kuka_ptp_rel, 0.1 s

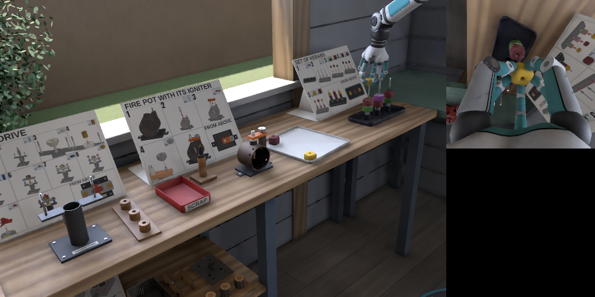R joints 39 45 73 2 51 5, 606 -435 188, 15 -9 -98, 69 -70 17, 32, tips 0 -24 146, 25 -8 147, 15 20 147, -12 18 146, -23 -8 147. Torso joints 731. Base. Camera 47 1325 665, 57 -72 -40, -80 -59 -7

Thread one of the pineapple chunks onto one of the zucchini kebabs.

PTP_REL {A1 -0.02, A2 0.27, A3 0.02, A4 0.00, A5 -0.29, A6 0.01}
GRIP(17.2)
